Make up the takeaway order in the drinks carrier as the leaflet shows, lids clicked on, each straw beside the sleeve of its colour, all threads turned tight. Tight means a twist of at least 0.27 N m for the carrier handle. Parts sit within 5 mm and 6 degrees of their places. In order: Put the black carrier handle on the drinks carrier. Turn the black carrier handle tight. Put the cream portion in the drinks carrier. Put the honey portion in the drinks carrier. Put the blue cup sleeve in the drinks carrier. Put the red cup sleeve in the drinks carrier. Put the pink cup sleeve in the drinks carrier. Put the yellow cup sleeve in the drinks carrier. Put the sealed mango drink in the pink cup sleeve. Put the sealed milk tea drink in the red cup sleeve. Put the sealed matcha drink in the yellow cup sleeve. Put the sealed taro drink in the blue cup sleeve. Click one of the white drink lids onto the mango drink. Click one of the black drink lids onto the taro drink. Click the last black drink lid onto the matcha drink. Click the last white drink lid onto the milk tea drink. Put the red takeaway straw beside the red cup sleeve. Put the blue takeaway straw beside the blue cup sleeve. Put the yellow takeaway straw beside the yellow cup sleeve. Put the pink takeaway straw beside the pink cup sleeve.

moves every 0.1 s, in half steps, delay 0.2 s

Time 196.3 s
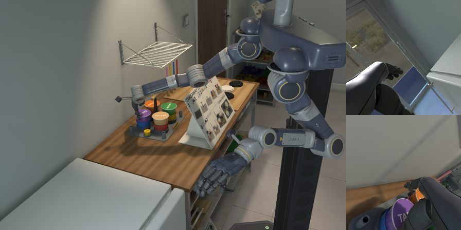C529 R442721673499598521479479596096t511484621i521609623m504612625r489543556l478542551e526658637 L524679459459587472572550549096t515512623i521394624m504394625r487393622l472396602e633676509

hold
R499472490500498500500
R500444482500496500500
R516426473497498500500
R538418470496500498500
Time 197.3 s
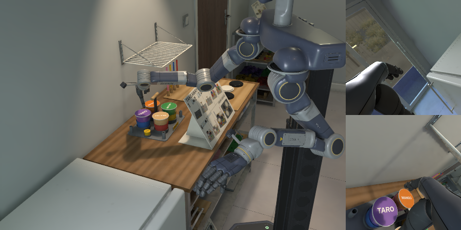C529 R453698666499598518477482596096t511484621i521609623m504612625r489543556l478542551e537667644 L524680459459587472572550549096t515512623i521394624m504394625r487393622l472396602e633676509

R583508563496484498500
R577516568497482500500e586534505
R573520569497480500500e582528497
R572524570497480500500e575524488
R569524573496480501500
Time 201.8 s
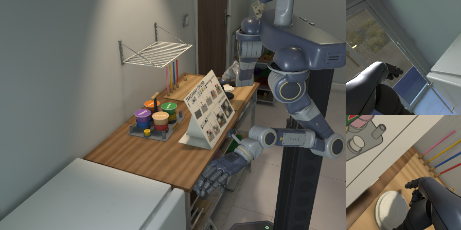C529 R561739745500600509404497529077t515485622i521611622m506544574r490540565l478539559e587673661 L524679459459587472572550549096t515512623i521394624m504394625r487393622l472396602e633676509

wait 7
R500500497
R497500497
hold
hold
hold
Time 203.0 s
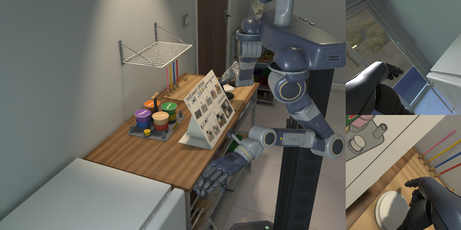C529 R561739744500600509404497529083t514481620i522613621m506544574r490540566l478539559e586673661 L524679459459587472572550549096t515512623i521394624m504394625r487393622l472396602e633676509

R499516498500498500500
R497532500
R497532500
R500524500500500500500
R500512500
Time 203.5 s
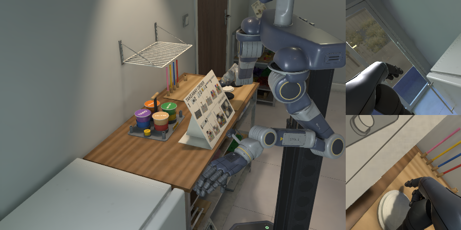C529 R560744744500600509404498528083t514481620i522613621m506544574r490540566l478539559e586671663 L524679459459587472572550549096t515512623i521394624m504394625r487393622l472396602e633676509

hold
hold
Rt501511504i493489504
Rt501512504i493488504
Rt501511504
Rt500509502
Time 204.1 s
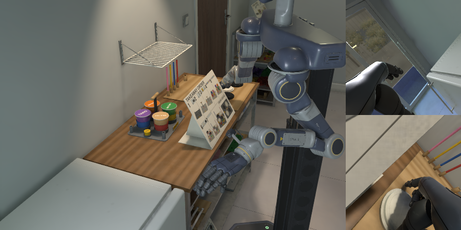C529 R560747745500600509404498528080t514482621i520611622m506544574r490540566l478539559e585670665 L524679459459587472572550549096t515512623i521394624m504394625r487393622l472396602e633676509

Rt500508502i500496501
Rt500505501
Rt501507502i500493502m500500497r500500498l501500498
Rr500500497
Rt501510503i500492502m500500497l501500497
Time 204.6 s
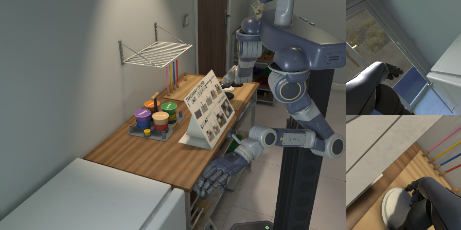C529 R560746745501600509404498528068t514490623i515601625m506544574r490540566l478539559e585669665 L524679459459587472572550549096t515512623i521394624m504394625r487393622l472396602e633676509

Rm500500497r500500497
Rm500500497r500500497l500500498
hold
Rm500500497r500501498l500501498
hold
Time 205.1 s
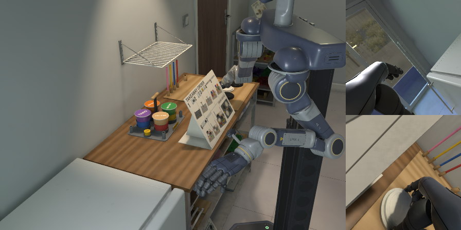C529 R560746745500600509404498528067t515490624i515600626m506544569r490540561l479539555e585669665 L524679459459587472572550549096t515512623i521394624m504394625r487393622l472396602e633676509

hold
R499476498498502501500
R494448500498506501500
R483422502500510500500
R471408504500512500500
R461402504500510500500
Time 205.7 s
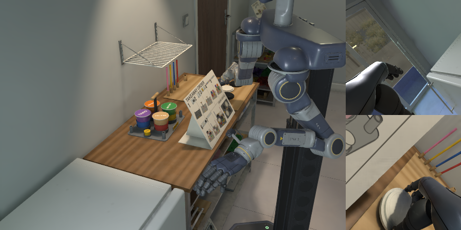C529 R559739745500600508405498531066t515491624i515600625m506544566r490541560l478540554e586672662 L524679459459587472572550549096t515512623i521394624m504394625r487393622l472396602e633676509

R456404504500510500500
R453408501500510500500
R449410496500510500500
R447412488500512500500
R445414476500514500500t499508502r500501499
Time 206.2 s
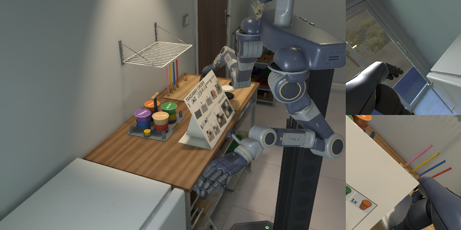C529 R547712746502600509409498541066t515491624i515601625m506544566r490541560l478540554e582674659 L524679459459587472572550549096t515512623i521394624m504394625r487393622l472396602e633676509

R445426458500518500500
R446444438498522501500
R452468420498522501500e492530454
R457486408500522500500
R461500404500522500500
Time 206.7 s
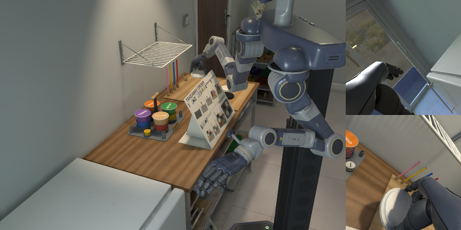C529 R531693735503600509417498556066t514491624i515601625m506544566r490542559l478540554e577677656 L524679459459587472572550549096t515512623i521394624m504394625r487393622l472396602e633676509

R463508402500520500500
R461510404500518500500
R458510406498518501500
R454508407497516500500
R448506410499514498500
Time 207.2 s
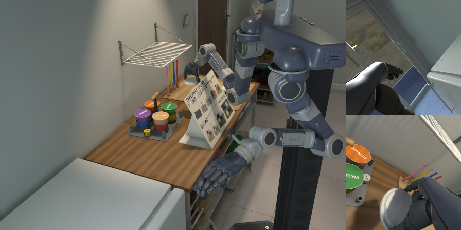C529 R520694708504600509430497571066t514491624i515601625m506544566r490542559l479540554e576686637 L524679459459587472572550549096t515512623i521394624m504394625r487393622l472396602e633676509

R442500415500512500500
R439494418500512500500
R435490422500512500500t501508502
R430488426498510501500e467492523
R427486428497510500500e455486531
